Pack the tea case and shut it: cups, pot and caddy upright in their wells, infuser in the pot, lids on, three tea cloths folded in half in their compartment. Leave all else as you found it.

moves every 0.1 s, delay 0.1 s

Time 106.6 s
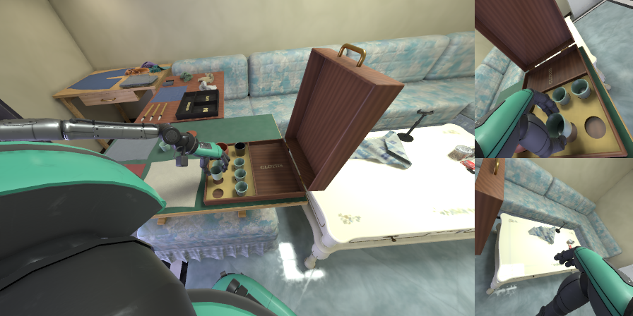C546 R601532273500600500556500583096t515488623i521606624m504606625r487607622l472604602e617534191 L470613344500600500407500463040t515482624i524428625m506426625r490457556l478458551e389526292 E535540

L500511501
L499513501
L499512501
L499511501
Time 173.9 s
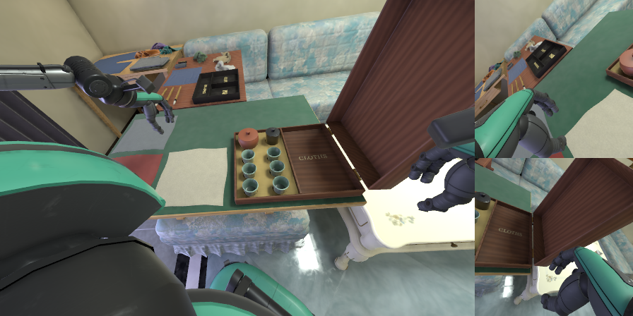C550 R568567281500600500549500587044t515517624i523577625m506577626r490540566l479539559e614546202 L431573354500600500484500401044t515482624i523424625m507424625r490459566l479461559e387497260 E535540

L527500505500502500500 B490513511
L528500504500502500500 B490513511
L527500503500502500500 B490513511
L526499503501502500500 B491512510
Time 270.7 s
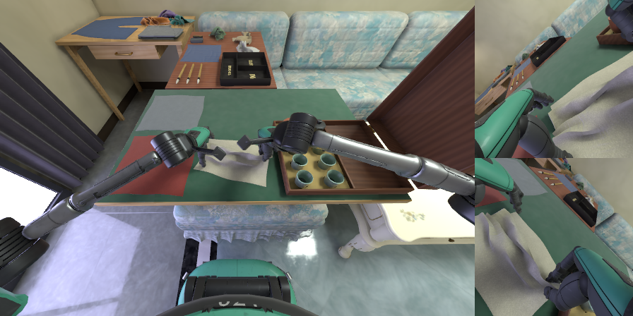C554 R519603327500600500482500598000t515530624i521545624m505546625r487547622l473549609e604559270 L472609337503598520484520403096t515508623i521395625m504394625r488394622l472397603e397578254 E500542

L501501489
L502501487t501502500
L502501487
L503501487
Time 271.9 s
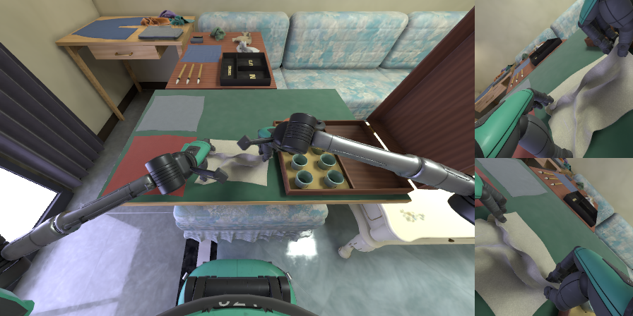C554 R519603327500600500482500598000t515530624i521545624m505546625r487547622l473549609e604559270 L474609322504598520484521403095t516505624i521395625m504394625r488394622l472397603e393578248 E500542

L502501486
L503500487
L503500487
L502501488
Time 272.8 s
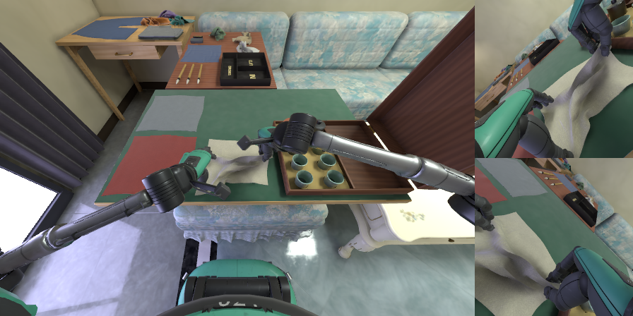C554 R519603327500600500482500598000t515530624i521545624m505546625r487547622l473549609e604559270 L475609314504598520484521403096t517506624i521395625m504394625r488394622l472397603e392579244 E500542

Lt499502499
hold
hold
hold
Lt499501500
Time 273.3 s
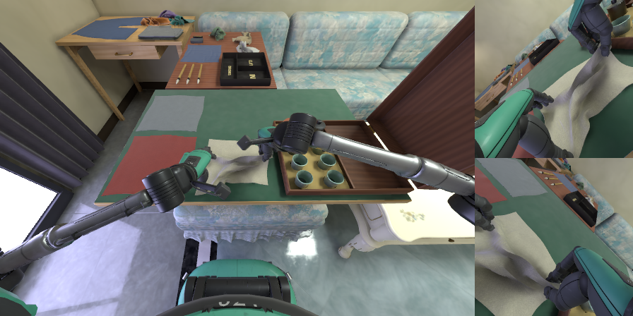C554 R519603327500600500482500598000t515530624i521545624m505546625r487547622l473549609e604559270 L475609314504598520484520403096t517507624i521395625m504394625r488394622l472397603e392579244 E500542

hold
Lt498501500
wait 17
L500496500
L500493502
L500491506499500501500t500502500
L500492511496501501500t500504500
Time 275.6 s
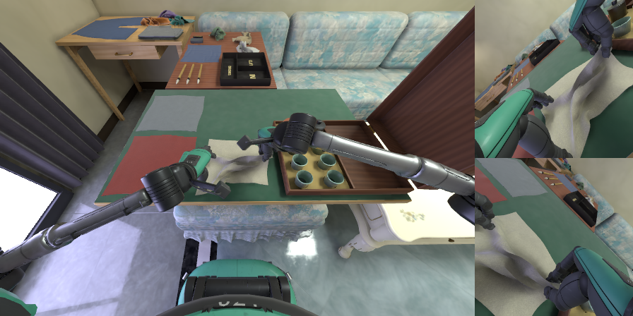C554 R519603327500600500482500598000t515530624i521545624m505546625r487547622l473549609e604559270 L475608314504598520484520403096t515508623i521395625m504394625r488394622l472397603e392579245 E500542

L500495516494501501500
L499497519493501501500
L499499520493502502500
L499499520492502502500e508496520
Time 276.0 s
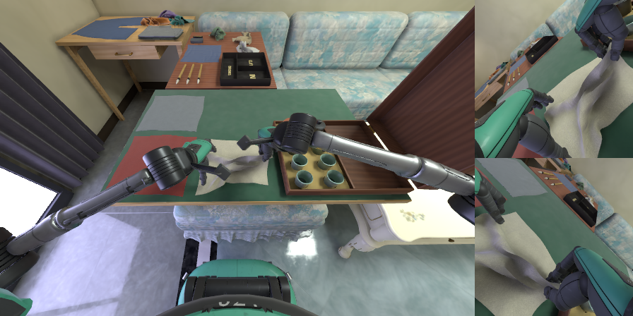C554 R519603327500600500482500598000t515530624i521545624m505546625r487547622l473549609e604559270 L475605320502599512483512402096t515512623i521395625m504394625r488394622l472397603e395579251 E500542

L500501518492501501500
L500503516493501501500
L500505510
L500506505
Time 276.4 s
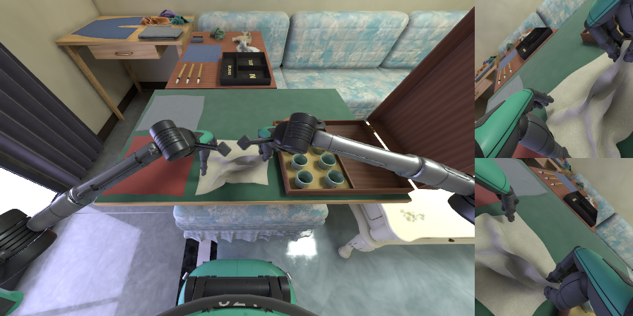C554 R519603327500600500482500598000t515530624i521545624m505546625r487547622l473549609e604559270 L475606327501600502481502402096t515512623i521395625m504394625r488394622l472397603e399577258 E500542

L500508501
L500508500
L499508500
L500508500
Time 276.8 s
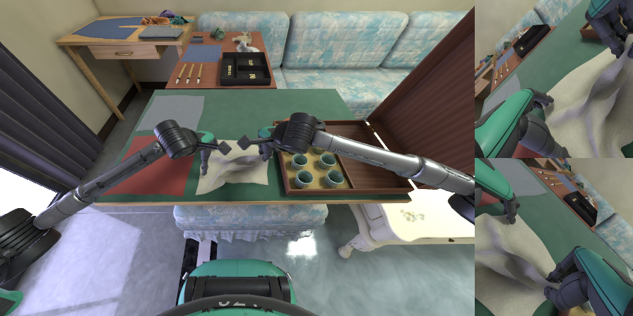C554 R519603327500600500482500598000t515530624i521545624m505546625r487547622l473549609e604559270 L475609329500600500480500402096t515512623i521395625m504394625r488394622l472397603e400578258 E500542

hold
hold
hold
L500498499
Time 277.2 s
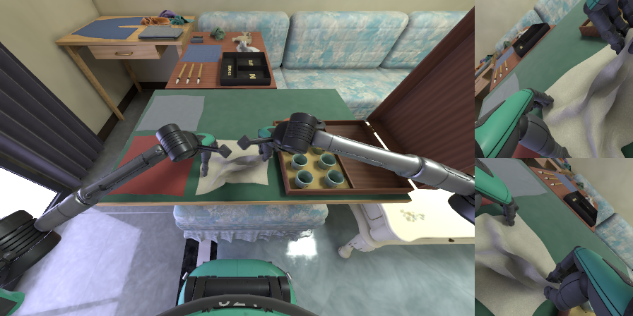C554 R519603327500600500482500598000t515530624i521545624m505546625r487547622l473549609e604559270 L475611329500600500480500402096t515512623i521395625m504393625r488394622l472397603e400579257 E500542

L500496499
L500497497
L500499496
L500501496
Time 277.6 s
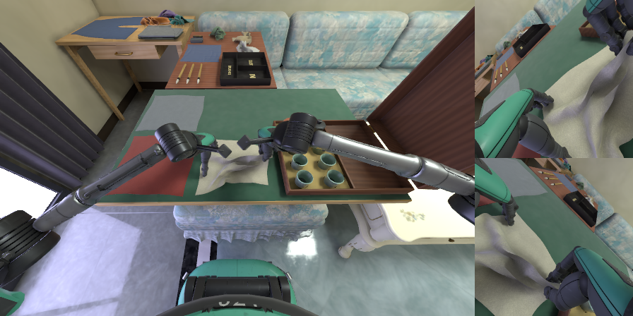C554 R519603327500600500482500598000t515530624i521545624m505546625r487547622l473549609e604559270 L475610328500600500480500402096t515512623i521395625m504393625r488394622l472397603e400578257 E500542

L500503498
hold
L500502500
hold
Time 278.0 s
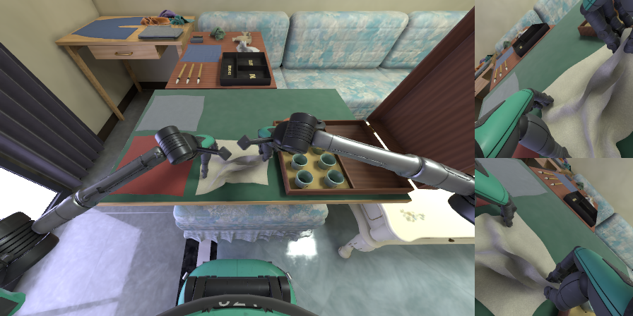C554 R519603327500600500482500598000t515530624i521545624m505546625r487547622l473549609e604559270 L475611327500600500480500402096t515512623i521395625m504393625r488394622l472397603e399579256 E500542

hold
Lt500496501i500503501m500503500r500502500l500503501
Lt500493501i500505501m500505500r500505500l500504502
Lt500493501l500505502
Lm500506501r500504500l500505503
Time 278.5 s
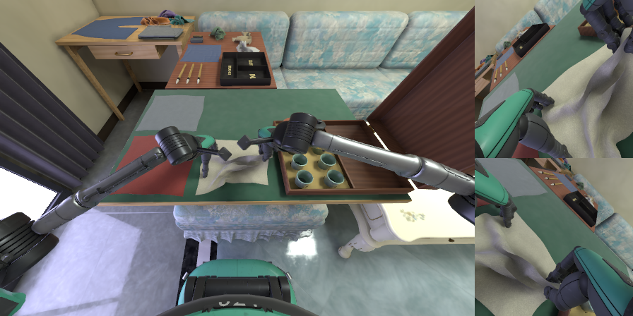C554 R519603327500600500482500598000t515530624i521545624m505546625r487547622l473549609e604559270 L475611327500600501480501402096t515510623i521399626m504394625r488396622l473401605e399579256 E500542

Lm500506500r500504500l500505502
Lr500504500l500505502
Li500494498m500505500r500504500
Lm500506500r500504500l500507501
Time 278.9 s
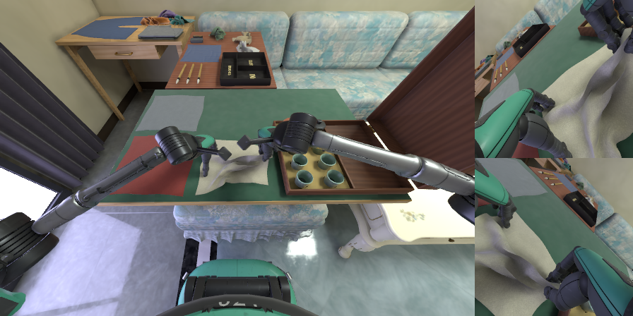C554 R519603327500600500482500598000t515530624i521545624m505546625r487547622l473549609e604559270 L475611327500600501480501402090t515506624i521402627m504400625r488402622l473408608e399579256 E500542

Lt501496500r500504500
Lt500495500m500506500r500504500
Lt500494500m500506500r500504500l500504500
Lt500494500r500504500l500505500
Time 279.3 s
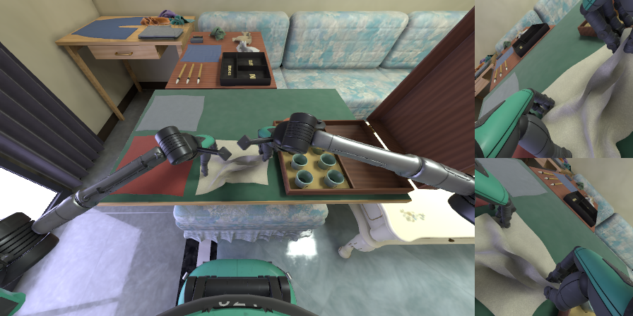C554 R519603327500600500482500598000t515530624i521545624m505546625r487547622l473549609e604559270 L475611327500600500480501402085t515503624i521401626m504404625r488407622l473415609e399579256 E500542

Lt500494500m500506500r500504500
Lt500494501m500506501r500504500l500504500
Lt500494501r500504500l500504500
Lt500494500m500505500r500504500l500504500
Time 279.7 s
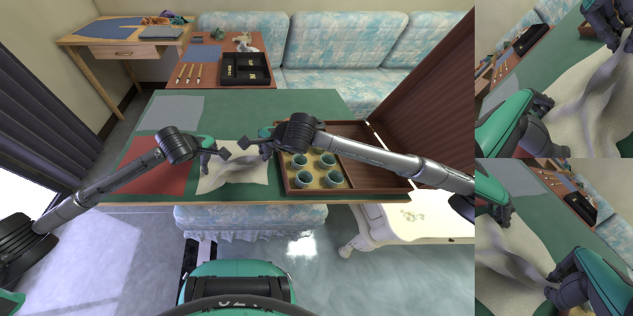C554 R519603327500600500482500598000t515530624i521545624m505546625r487547622l473549609e604559270 L475611327500600501480501402078t515498624i521401626m504408625r488412622l473421609e399579256 E500542

Lt500496500m500505500r500504500l500504500
Lr500505500l500504500
Lt500495500m500505500r500505500l500504500
Lr500505500l500505500
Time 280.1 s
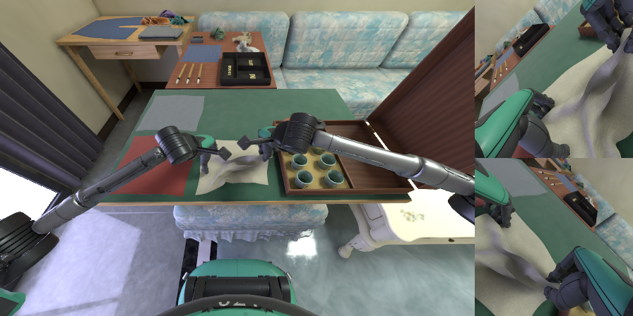C554 R519603327500600500482500598000t515530624i521545624m505546625r487547622l473549609e604559270 L475611327500600500480501402075t515496624i521400626m504410625r488416622l473426609e399579257 E500542

Lr500505500l500505500
Lt500495500m500505500r500505500l500505500
Lr500505500l500505500
Lt500495500m500505500r500505500l500505500
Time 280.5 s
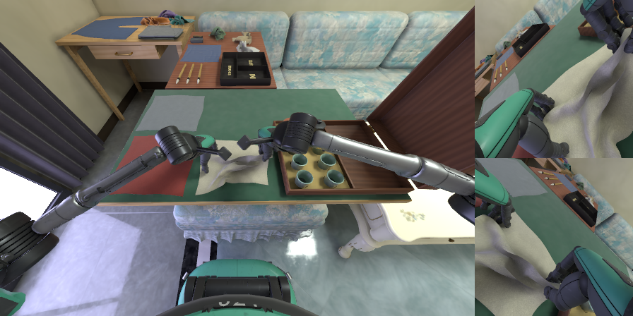C554 R519603327500600500482500598000t515530624i521545624m505546625r487547622l473549609e604559270 L475611327500600500480501402072t515493624i521400626m504412625r488423622l472432609e399579257 E500542

Lt501495500m500505500r500505500l500505500
Lt501495500r500506500l500506500
Lt500495500m500505500r500506500l500505500
Lt500495500m500505500r500506500l500506500
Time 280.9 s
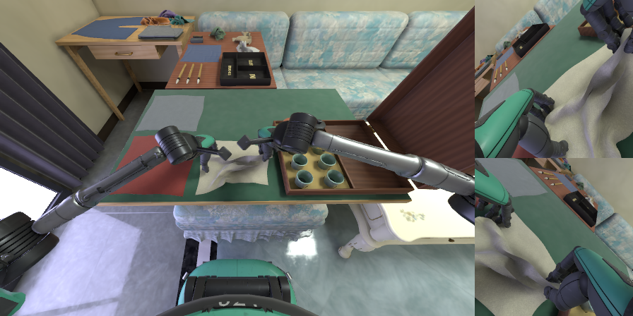C554 R519603327500600500482500598000t515530624i521545624m505546625r487547622l473549609e604559270 L475611327500600501480501402068t515490624i521400626m504414625r488430622l472439609e399579257 E500542

Lt500495500r500506500l500506500
Lt500495500m500505500r500506500l500506500
Lt500495500m500505500r500506500l500506500
Lt500494500r500506500l501506500
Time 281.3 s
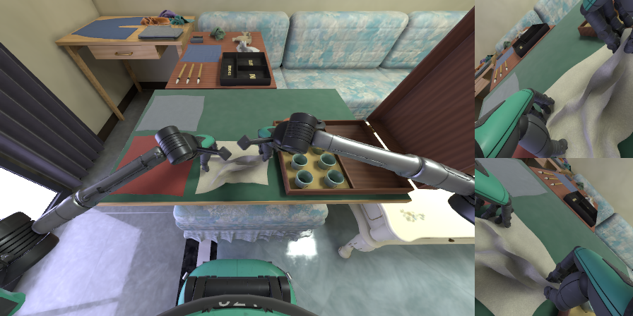C554 R519603327500600500482500598000t515530624i521545624m505546625r487547622l473549609e604559270 L475611327500600501480501402064t515487624i521400626m504416625r488437622l472446610e399579257 E500542

Lm500505500r500506499
Lt501494500m500505500r500506499
Lt501494500m500505500r500506500
Lt501494500m500505500
